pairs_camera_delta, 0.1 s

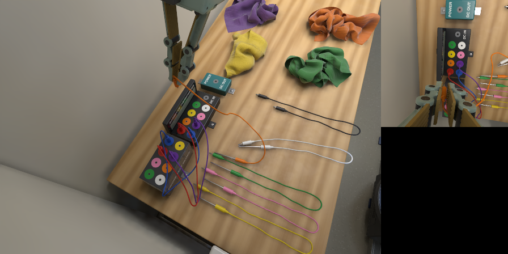R -28 -130 491, -12 61 78, 84 48 -25, 10. Base. Camera 615, -14 -48 -87

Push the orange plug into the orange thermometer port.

position x=+2 y=+13 z=+41 rotation rx=-9.1 ry=+4.9 rz=+7.6 grip=-10 | base forward=+0 left=+0 turn_left=+0.0
